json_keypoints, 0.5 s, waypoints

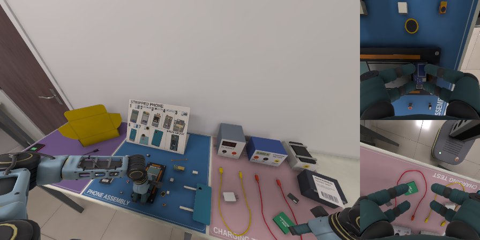R 299 -339 131, 0 0 -100, -32 95 0, 35, tips 19 -26 110, 19 26 110, -19 26 111, -19 -26 110. L 340 243 12, -1 0 -100, -100 -2 1, 13, tips 19 14 109, 19 -15 109, -19 -15 109, -19 14 109. Base. Camera 136 21 645, 77 20 -61, 25 -97 0
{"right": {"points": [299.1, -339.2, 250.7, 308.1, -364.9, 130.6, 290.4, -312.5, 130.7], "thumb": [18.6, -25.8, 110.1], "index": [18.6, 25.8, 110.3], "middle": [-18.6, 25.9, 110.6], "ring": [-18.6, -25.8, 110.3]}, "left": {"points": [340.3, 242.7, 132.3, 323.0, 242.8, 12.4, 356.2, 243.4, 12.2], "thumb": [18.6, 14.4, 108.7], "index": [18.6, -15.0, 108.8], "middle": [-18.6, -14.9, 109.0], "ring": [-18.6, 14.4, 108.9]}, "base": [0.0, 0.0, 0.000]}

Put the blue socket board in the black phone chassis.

{"right": {"points": [298.8, -338.2, 251.3, 307.8, -364.2, 131.2, 290.5, -311.7, 131.3], "thumb": [18.6, -26.1, 110.1], "index": [18.6, 25.1, 110.8], "middle": [-18.6, 25.7, 110.5], "ring": [-18.6, -25.1, 110.8]}, "left": {"points": [338.7, 242.8, 132.6, 322.3, 243.1, 12.6, 356.2, 243.3, 12.7], "thumb": [18.6, 15.9, 108.7], "index": [18.6, -15.5, 108.8], "middle": [-18.6, -16.4, 109.0], "ring": [-18.6, 14.9, 108.9]}, "base": [-0.2, 0.0, 0.000]}
